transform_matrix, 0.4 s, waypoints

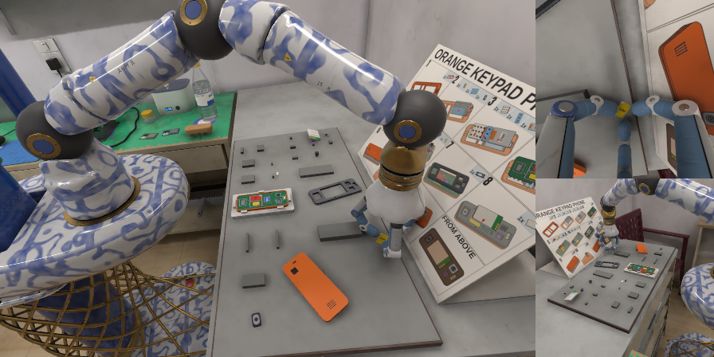R 604 -231 15, 0 0 -100, 62 -79 0, 22, tips 0 -19 132, 17 10 132, -16 9 132. Base. Camera 373 -513 453, 8 77 -63, 97 -21 -12
matrix: 0.786 0.618 -0.002 0.604 0.618 -0.786 -0.001 -0.231 -0.003 0.000 -1.000 0.015; gripper: 0.022; thumb: 0.000 -0.019 0.132; index: 0.017 0.010 0.132; middle: -0.016 0.009 0.132
base: 0.000 0.000 0.000

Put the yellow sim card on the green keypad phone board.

matrix: 0.781 0.625 -0.002 0.604 0.625 -0.781 -0.001 -0.232 -0.003 -0.001 -1.000 0.012; gripper: 0.020; thumb: 0.000 -0.018 0.132; index: 0.016 0.009 0.132; middle: -0.015 0.008 0.132
